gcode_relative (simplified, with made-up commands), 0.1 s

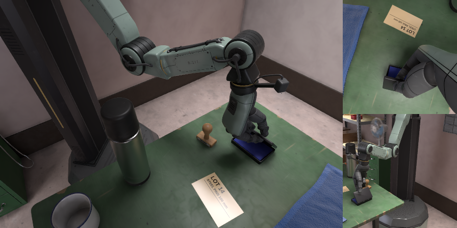R 694 -247 71, 66 20 -73, -60 -45 -67, 0, tips 19 45 148, 22 64 150, 8 52 78, -13 50 70. Camera 554 -683 550, -19 70 -69, 98 21 -6

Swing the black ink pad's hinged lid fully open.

G91 G1 X1.8 Y1.9 Z2.0 A-2.8 B2.9 C-0.1 S0.0
